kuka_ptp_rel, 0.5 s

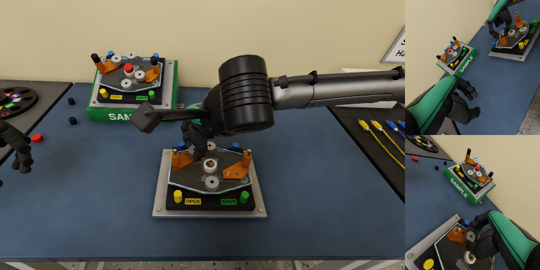R joints 114 54 -96 137 60 -82 85, 440 -99 78, 2 1 -100, 100 3 2, 18, tips 15 31 123, 24 64 125, 5 64 124, -10 40 59, -21 40 53. L joints 41 67 -11 133 82 -82 10, 428 204 109, 0 0 -100, -77 64 0, 21, tips 15 -28 125, 24 -65 126, 6 -64 126, -10 -40 66, -22 -39 60. Torso joints 180. Base. Head -16 32. Camera 176 -25 379, 69 -23 -69, -26 -96 6

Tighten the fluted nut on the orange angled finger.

R: PTP_REL {A1 0.37, A2 -9.59, A3 -0.09, A4 -4.79, A5 4.04, A6 -14.47, A7 21.36}
R: GRIP(3.6)
R: SET_thumb({thumb_x -1.6, thumb_y -13.0, thumb_z 6.5})
R: SET_index({index_x 0.6, index_y 7.1, index_z 3.1})
R: SET_middle({middle_x 0.9, middle_y 7.2, middle_z 4.1})
R: SET_ring({ring_x -0.9, ring_y 1.2, ring_z -0.9})
R: SET_little({little_x -0.5, little_y 1.4, little_z -2.2})
L: PTP_REL {A1 0.16, A2 -0.03, A3 -0.02, A4 0.03, A5 0.03, A6 -0.10, A7 0.06}
L: GRIP(21.4)
